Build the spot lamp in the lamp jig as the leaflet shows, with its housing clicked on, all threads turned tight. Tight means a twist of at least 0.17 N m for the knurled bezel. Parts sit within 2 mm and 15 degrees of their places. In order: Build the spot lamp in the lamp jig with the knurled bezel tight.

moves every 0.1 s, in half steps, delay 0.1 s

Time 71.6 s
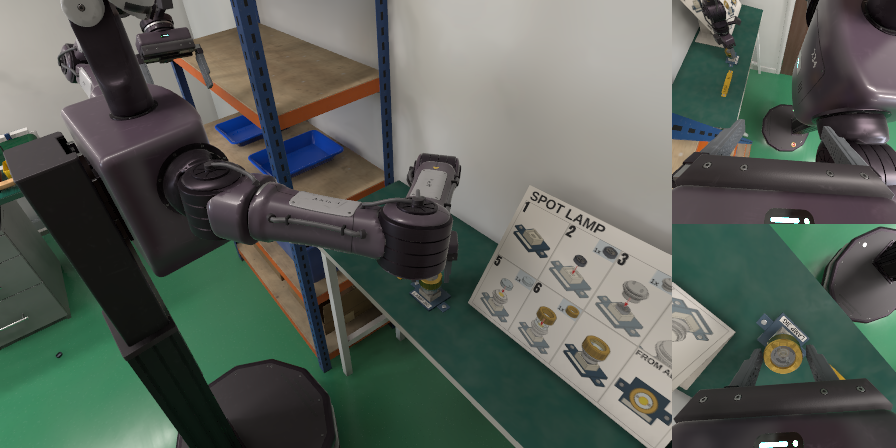C539 R530692428500600500400500503062e512599360 L403588482528580446420488441110e324581530

R498498501500392500500
R497500499500392500500e502492506
R499498498499392498500
R497498499499392498500
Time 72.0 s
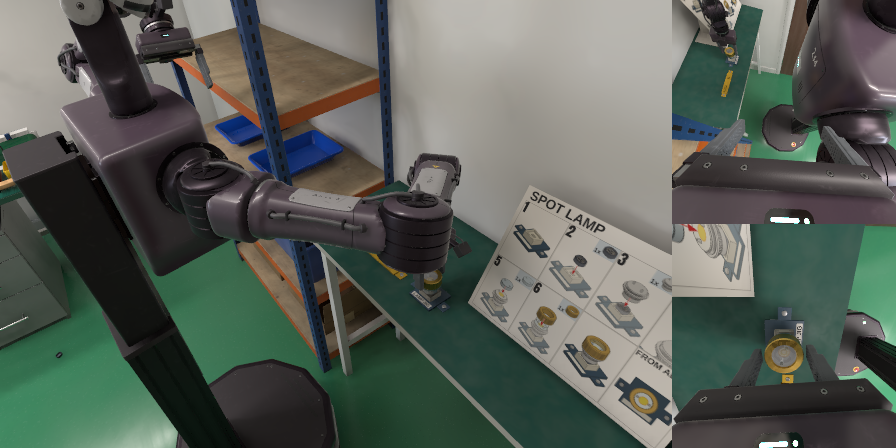C539 R531692427500600500431500428062e513597361 L403588482528580446420488441110e324580530

R497498499500392500500e505486507
R497498499500390500500
R500498500500390500500
R499498498500392500500
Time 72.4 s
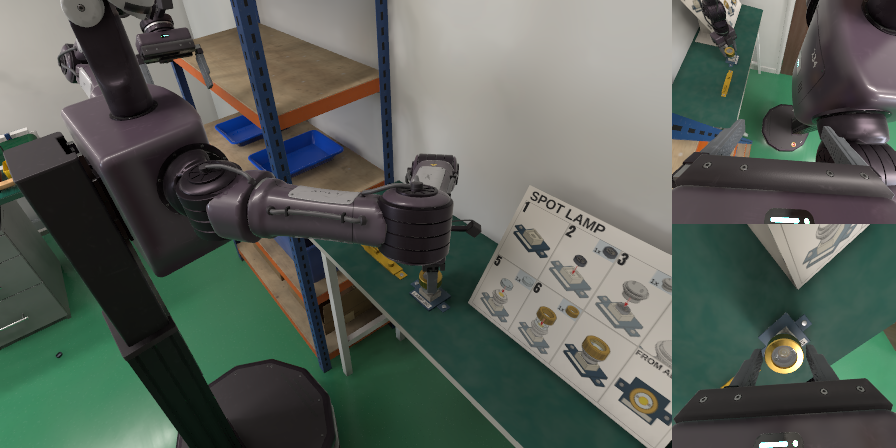C539 R530692427500600500507500400062e513594362 L403588482528580446420488441110e324581530

R499498498500392500500
R497498499500392500500e502488506
R497500499500392500500
R499498498500392500500
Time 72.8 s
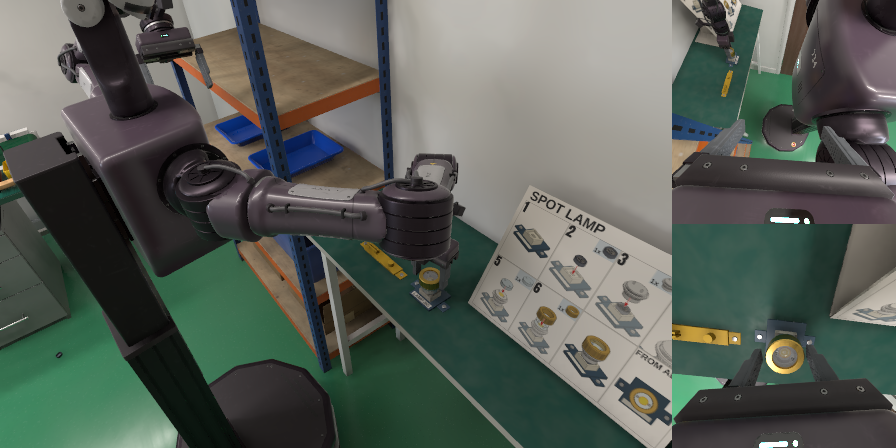C539 R530692427500600500579500438062e513592363 L403588482528580446420488441110e324581530

R499498498500416500500e501490504
R498498501502462499500
R497500499500492500500
R499498498500500500500
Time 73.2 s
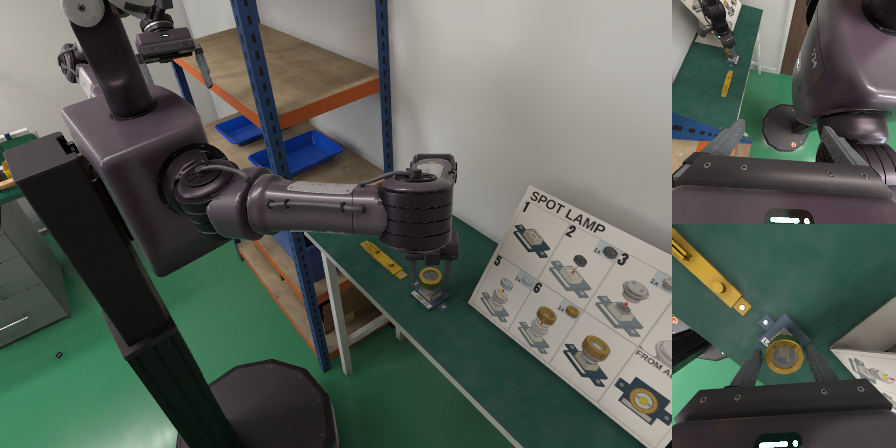C539 R530692428500600500600500492062e513590363 L403588482528580446420488441110e324581530

R499498498500500500493
hold
hold
hold
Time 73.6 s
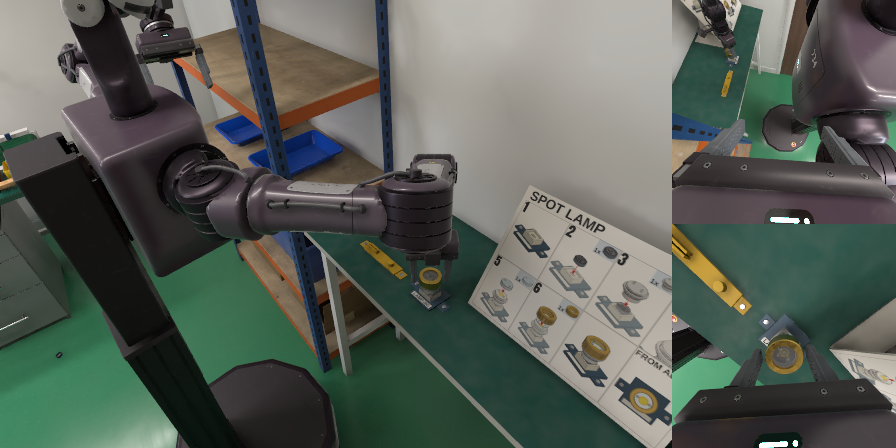C539 R531692427500600500600500493062e513590363 L403588482528580446420488441110e324581530

hold
R498500501500500500493
hold
R497500499500500500493
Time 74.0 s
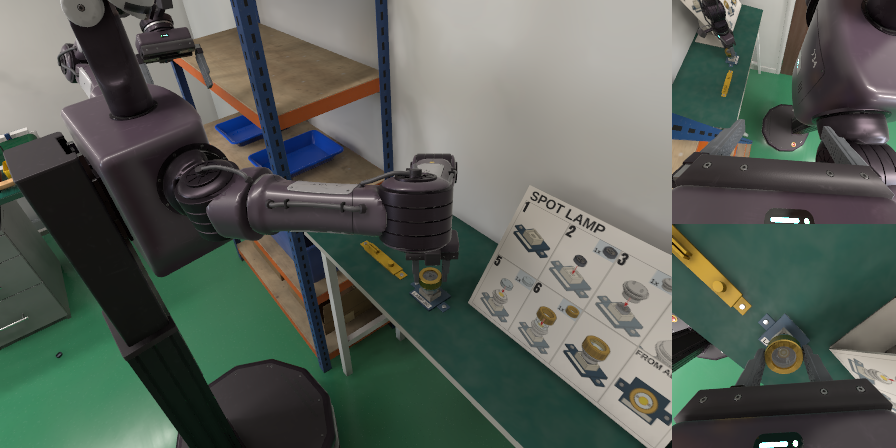C539 R531692427500600500600500492051e513590363 L403588482528580446420488441110e324581530

hold
R497500499500500500493
R497500499502526499500
R497500499502570499500
R497500499500598500500e501508502
R497500499501606502500
